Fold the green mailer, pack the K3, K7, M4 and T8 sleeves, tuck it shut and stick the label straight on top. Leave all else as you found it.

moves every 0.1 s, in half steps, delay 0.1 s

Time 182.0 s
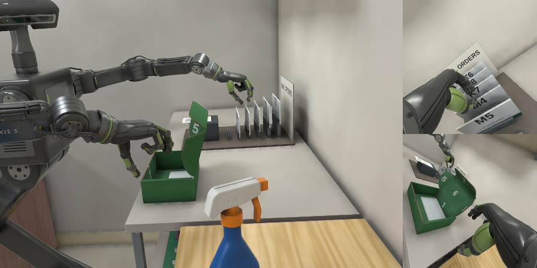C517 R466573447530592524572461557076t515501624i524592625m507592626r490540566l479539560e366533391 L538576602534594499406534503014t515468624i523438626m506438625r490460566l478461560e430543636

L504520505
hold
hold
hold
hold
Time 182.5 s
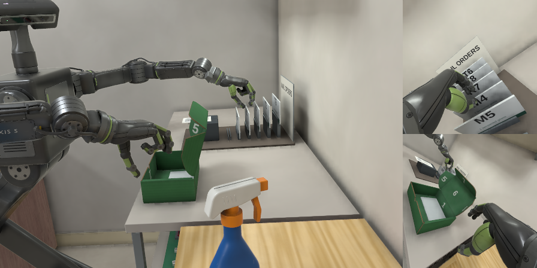C517 R466573447530592525572461557076t515501624i524592625m507592626r490540566l479539560e366533391 L539580603534594499406534504014t515468624i523438626m506438625r490460566l478461560e430545636

hold
L498496499
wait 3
L497510501
L496524500
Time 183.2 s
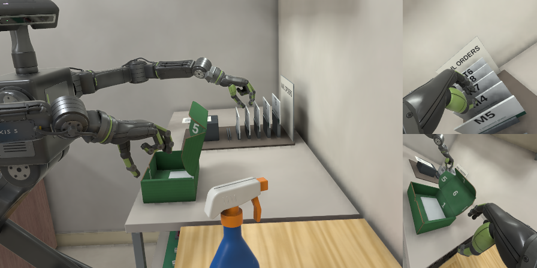C517 R466573447530592525572461557076t515501624i524592625m507592626r490540566l479539560e366533391 L539580603534594499406534504014t515468624i523438626m506438625r490460566l478461560e430545636

L496530500
L496526502
L499516502
hold
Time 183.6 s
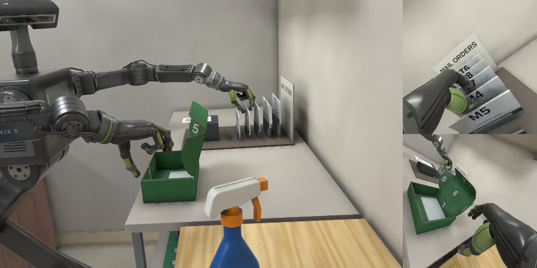C517 R466573447530592524572461557076t515501624i524592625m507592626r490540566l479539560e366533391 L539586603534594499406534503014t515468624i523438626m506438625r490460566l478461560e430547636

hold
hold
Lt500495500i500506500m500505500
hold
Lt500495500i500507499m500505500
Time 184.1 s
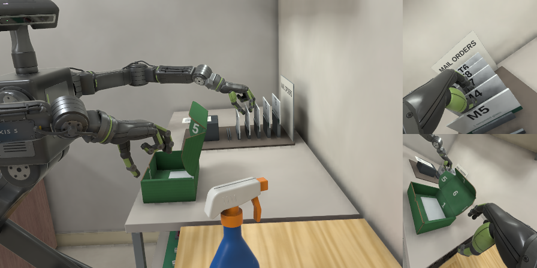C517 R466573447530592524572461557076t515501624i524592625m507592626r490540566l479539560e366533391 L539587603534594499406534504012t515467624i523439626m506439625r490460566l478461560e430548636

Lt500496500i500507499m500505500
Lt500496500m500505500
Lt500499500i500501500m500503500
L497498501t500494498i499502499m500501499r500500499l501500499
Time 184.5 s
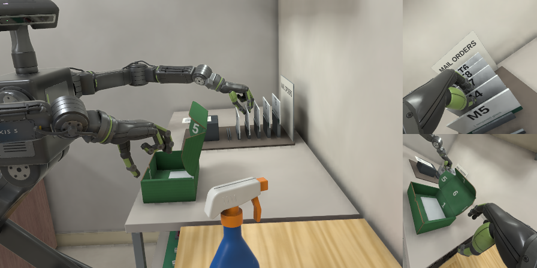C517 R466573447530592524572461557076t515501624i524592625m507592626r490540566l479539560e366533391 L539586603534594499406534504002t515463625i524446626m506446626r490460566l478461560e430548636

Lt501488495i498505497m500503497r500500497l501500497
Lt501485494i498507497m499505496
Lr500500497l501500497
Li499508497m499506497r500500497l501500497
Lr500500497
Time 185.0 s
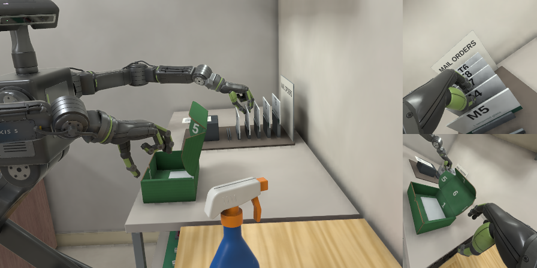C517 R466573447530592524572461557076t515501624i524592625m507592626r490540566l479539560e366533391 L539587603534594499406534504000t515461624i523446625m506446625r490460563l479461557e430548636

Lr500500497l500500498
hold
Lr500499497l500499498
L497482501
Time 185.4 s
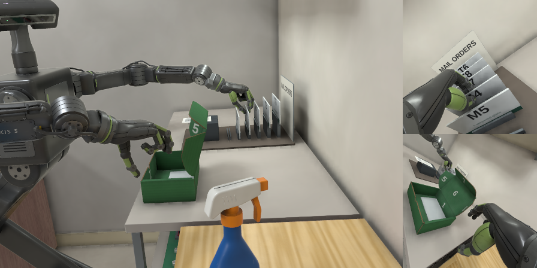C517 R466573447530592524572461557076t515501624i524592625m507592626r490540566l479539560e366533391 L539587603534594499406534503000t515461624i524446625m505446625r491460559l479461554e430548636

L497454501
L496428500r499499499l500499499e497468501
L493416496e501464498
L477418487e496466502
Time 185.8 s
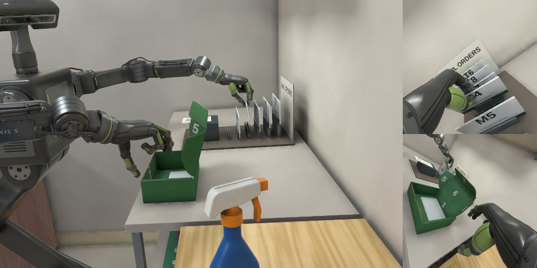C517 R466573447530592524572461557076t515501624i524592625m507592626r490540566l479539560e366533391 L539576603534594499406534503000t515461624i524447625m505446625r490459557l479459552e430544636

L456428472501500503500m500506498r500499499l500499499e488470509
L434452462501500505500e479478516
L419476453500500507500e475486520
L407500449499500509500e475492520
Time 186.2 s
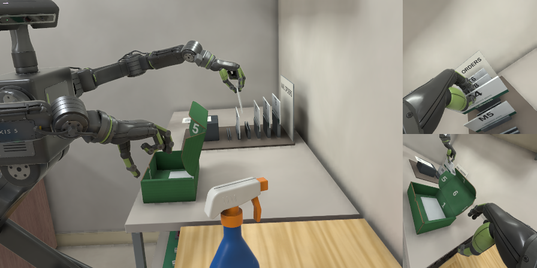C517 R466573447530592525572461557076t515501624i524592625m507592626r490540566l479539560e366533391 L529563596532595499405532503000t515461624i524447625m506446625r490458556l478458551e427538638

L406506448501500510500
L407506446501502510500
L407506446498502511500
L405506445498500511500
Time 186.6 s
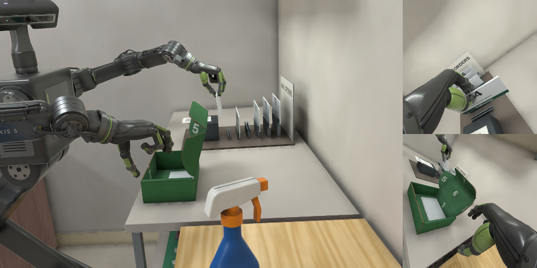C517 R466573447530592524572461557076t515501624i524592625m507592626r490540566l479539560e366533390 L509564584526597499404526504000t515461624i524447625m506446625r490458556l478458551e422537642

L405506445501500510500
L407506446501500510500e503482495
L408506444501502510500
L413506436499502509500
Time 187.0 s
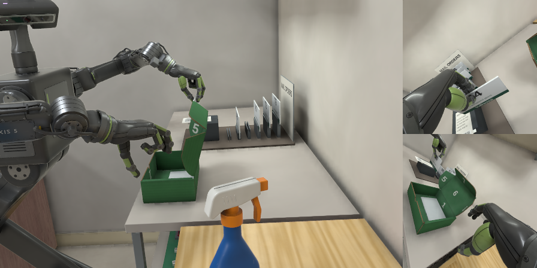C517 R466573447530592525572461557076t515501624i524592625m507592626r490540566l479539560e367533390 L489566572520598500402520504000t515461624i524447625m506446625r490458556l478458551e421535642

L424508424
L443508411500500500500
L462508402500500493500
L477508396499500490500e573476406
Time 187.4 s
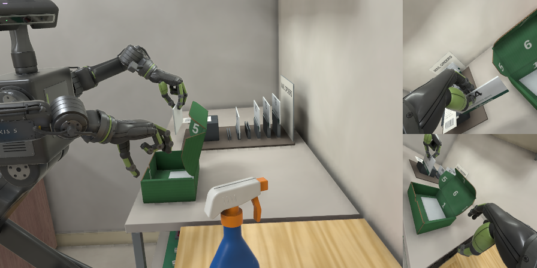C517 R466572447530592524572461557076t515501624i524592625m507592626r490540566l479539560e366533390 L474567554519598499402519504000t515461624i524447625m506446625r490458556l478458551e430531634

L485508394500500488500e569478392
L490506393498500487500t503486495r500499500e562484385
L492508394498502487500e551494379
L491506396499502486500e541496378
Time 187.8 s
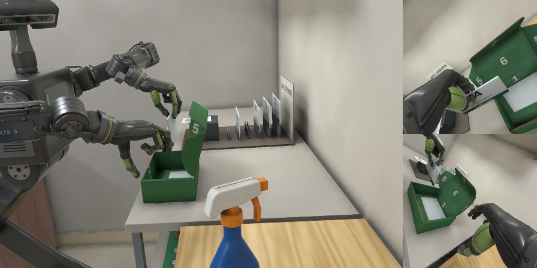C517 R466573447530592524572461557076t515501624i524592625m507592626r490540566l479539560e367533391 L472569531528596499404528504000t515461624i524447625m506447625r490458556l478458551e445527612

L491508396497500485500e530498376
L491510396497500485500e518498377
L495514398497500485500e509504380
L504528421498500483500
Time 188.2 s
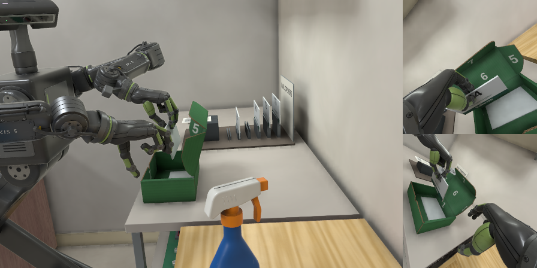C517 R466573447530592524572461557076t515501624i524592625m507592626r490540566l479539560e367533391 L472571507538592499408538504000t516461624i524447625m506447625r490457556l478458551e452526586

L518552457498500483500
L529566487499500486500
L532568497498502487500
L528560500497502489500e503530488
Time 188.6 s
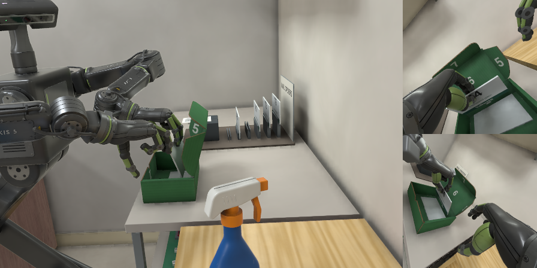C517 R466573447530592525572461557076t515501624i524592625m507592626r490540566l479539560e367533390 L477583498549587499413549504000t516461624i524447625m506447625r490457556l478458551e454532572

L519550499500500493500
L512532500
L503512502
L500500504498500499500
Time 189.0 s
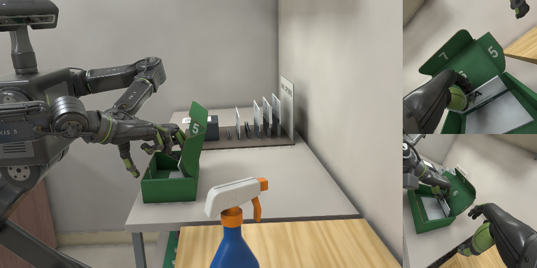C517 R466573446530592525572461557076t515501624i524592625m507592626r490540566l479539560e366533391 L481592498553585498415553504000t516461624i524447625m506447625r490457556l478458551e454538570

L498498503
hold
Lt501493498i499504499m500503499
Lt501500500i500501500m500501500
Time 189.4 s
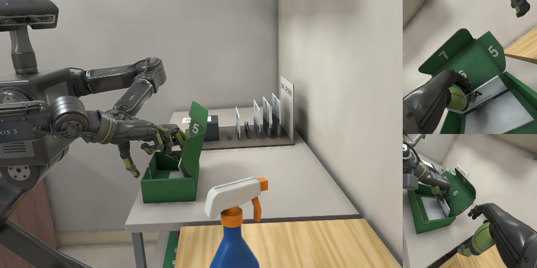C517 R466573447530592525572461557076t515501624i524592625m507592626r490540566l479539560e366533391 L481593498553585498415553504000t516461624i524447625m506447625r490457556l478458551e454538570

Lt500502500i500498500m500498500
Lt500504500i500496500m500496500
Lt500510500i502488500m500488500r500501502l500501501
Li500489500r500501504l501503503
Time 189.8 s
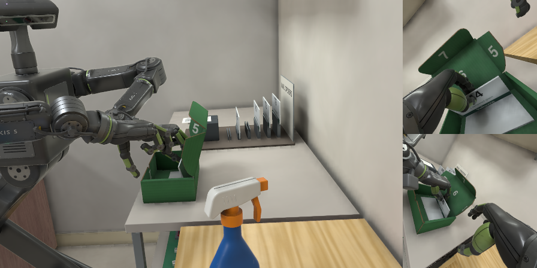C517 R466573447530592525572461557076t515501624i524592625m507592626r490540566l479539560e367533391 L481593498553585498415553504007t516465624i524444625m506443625r490457556l478458551e454538570

Lt500505500i499492500l500502505
Lr500501506
Ll500500502
Lr500501505l501500502
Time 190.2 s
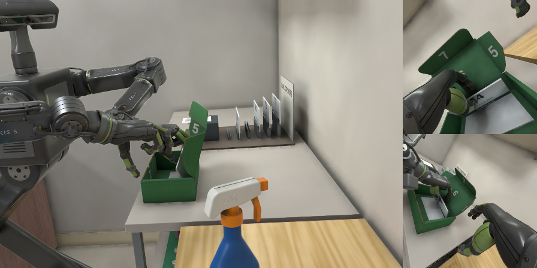C517 R466573447530592525572461557076t515501624i524592625m507592626r490540566l479539560e367533391 L481592498553585498415553504023t516472624i524434625m506434625r490459562l478461556e454538570

L496496502r500500502
L492494502501500503500r500500502l500500502
L485496503500500507500l500500502
L479502504500500512500
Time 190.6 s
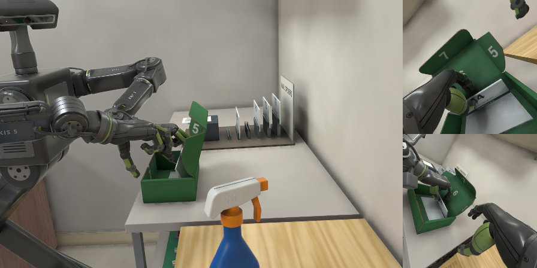C517 R466573447530592525572461557076t515501624i524592625m507592626r490540566l479539560e367533391 L480592498552586498415552504023t516472624i524434625m506434625r490460566l479461558e454538570

L476510505500500512500l500500502
L477516503502500513500
L478520501502500517500
L483524502500500523500
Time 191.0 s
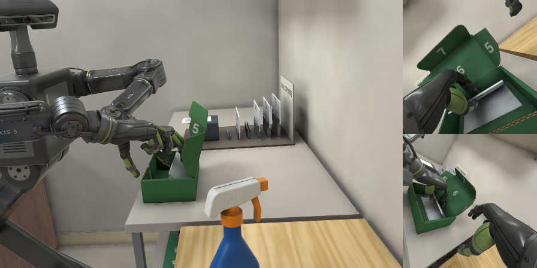C517 R466573447530592525572461557076t515501624i524592625m507592626r490540566l479539560e367533391 L475595498543590498410543504023t516472624i524434625m506434625r490460566l478461560e454540571

L486524504501500526500e503510511
Re500498500 L489524503502500529500e501508510
L489522503501500526500
L489518503501500526500
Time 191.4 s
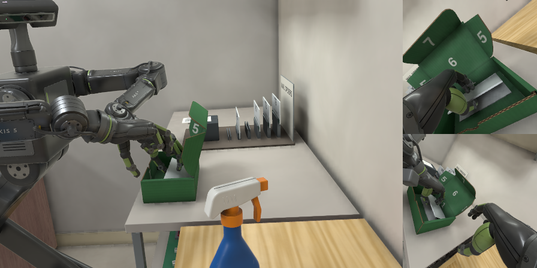C517 R466573447530592524572461557076t515501624i524592625m507592626r490540566l479539560e367532390 L472601499524597499403524504023t516472624i524434625m506434625r490460566l478461560e455542573

L486504501501500522500
L482500503501500519500
L484482504501500514500
L487456506
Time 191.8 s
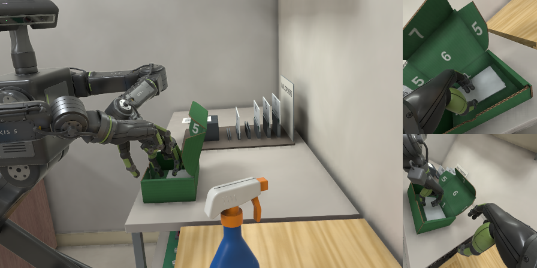C517 R466573447530592525572461557076t515501624i524592625m507592626r490540566l479539560e367533391 L468603499509600500400509504023t516472624i524434625m506434625r490460566l478461560e455544575

L491436508500500500500e499462506
L491432511499500495500e497458505
L492436514498500487500e496458507
L494446518499500478500
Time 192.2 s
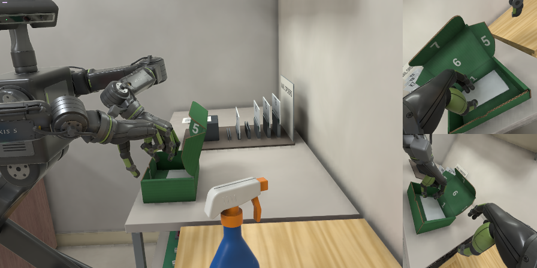C517 R466573447530592525572461557076t515501624i524592625m507592626r490540566l479539560e367532391 L467590500510599499401510504023t516472624i524434625m506434625r490460566l478461560e455538576

L497460517500500479500
hold
L500496504
hold
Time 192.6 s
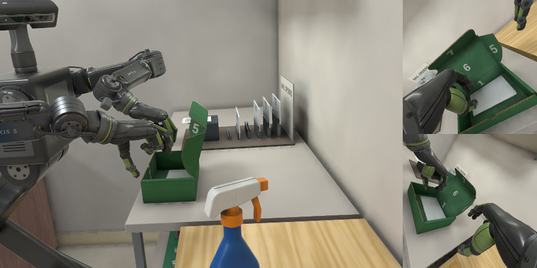C517 R466573447530592525572461557076t515501624i524592625m507592626r490540566l479539560e367533391 L467583503521598499402521504023t516472624i524434625m506434625r490460566l478461560e454532578

hold
hold
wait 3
L504488544t500498500i500501500m500501500
L510478587499500502500t500493499i499503500m500503499r500500498l501500498
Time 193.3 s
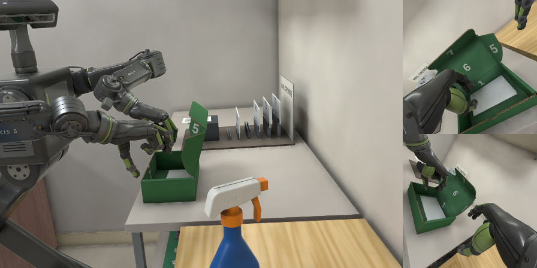C517 R466573446530592525572461557076t515501624i524592625m507592626r490540566l479539560e367533391 L467583503520598499402520505023t516472624i524434625m506434625r490460566l478461560e454532578

L512474604498500503500t500498500i500501500m500501500r499500500l501500500e484484611
L510474603500500504500t500494498i500503499m500503499r500500499l500500499
L510474598t499500500i500501500m500501500r500500501l500500501
L514474596501500503500t500495499i500503500m500503499r500500499l500500499
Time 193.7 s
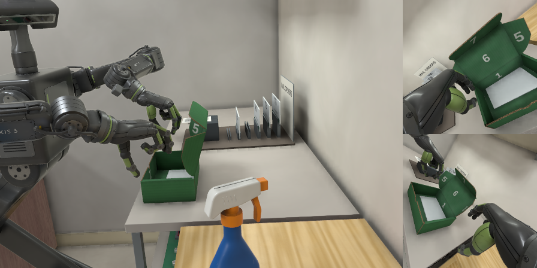C517 R466573447530592525572461557076t515501624i524592625m507592626r490540566l479539560e367533391 L469578525518598499402518504015t516467623i524437625m506437625r490460565l479461559e450530600

L527476594t501491498i499505499m500504499r500500497l501500497
L537478591t500503501i500499500m500499501r500500501l500500501e448502594
L554480582501500498500t499500500i500501500m500501500r500500501l500500501e450504578
L566482573500500496500t499506502i501498501m500499501r500500502l500500502e457508558
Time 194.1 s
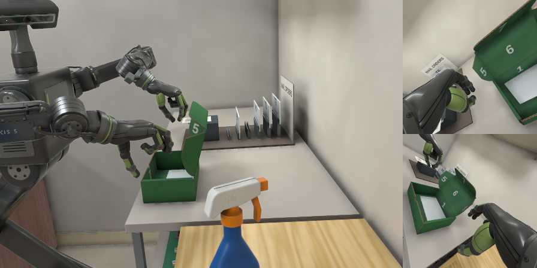C517 R466573447530592525572461557076t515501624i524592625m507592626r490540566l479539560e366533391 L476574545517599499402517504010t516464623i523439625m506439625r490460565l479461559e440531622

L578486561500500493500
L584486555500500493500
L586488552500500493500
L586488552500498493500
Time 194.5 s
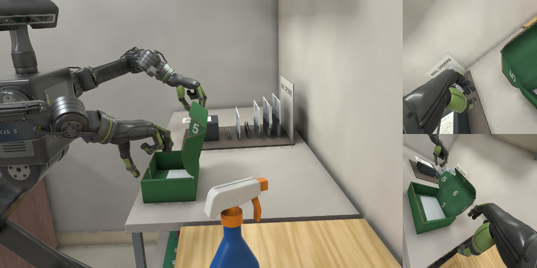C517 R466573447530592525572461557076t515501624i524592625m507592626r490540566l479539560e366533391 L493571558521598499402521505014t515468624i524438625m506438625r490460566l479461560e433533632

L585488554499498490500e492508509
L585488554499500490500e494502506
L584488551500500493500
L584488551500500493500
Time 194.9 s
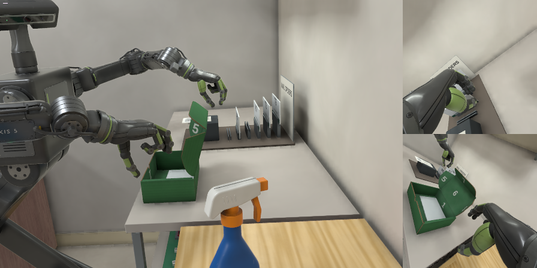C517 R466573447530592525572461557076t515501624i524592625m507592626r490540566l479539560e366533391 L512569570526596499404526504014t515468625i524438625m506438625r490460566l479461560e431535634

L584488551499500490500
L583488553499498490500
L580492553498498492500
L574498556500500493500e516504484
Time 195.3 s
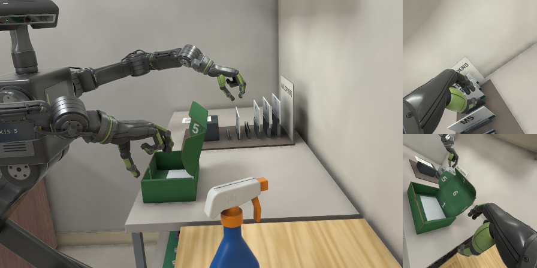C517 R466573447530592524572461557076t515501624i524592625m507592626r490540566l479539560e366533391 L530567581532595499405532503014t515468625i524438625m506438625r490460566l479461560e433537633

L565508563e511506488
L554514566e510510490
L546524568e507512492
L539528564
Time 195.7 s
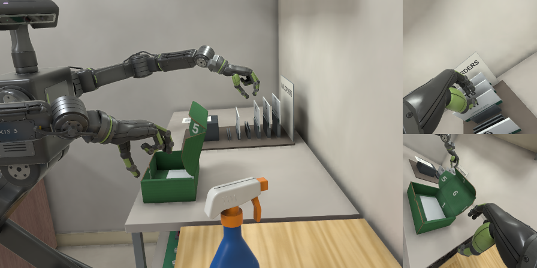C517 R466573447530592524572461557076t515501624i524592625m507592626r490540566l479539560e366533391 L543569595533594499406533504014t515468625i524438625m506438625r490460566l479461560e435538630

L526530543499498497500
L512530519
L504518505
hold
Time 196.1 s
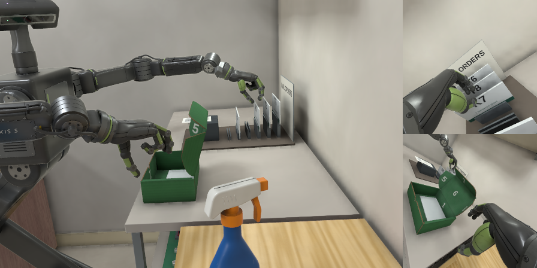C517 R466573447530592524572461557076t515501624i524592625m507592626r490540566l479539560e366533391 L548576603534594499406534503014t515468625i524438625m506438625r490460566l479461560e437542629

hold
hold
hold
hold
L497508501
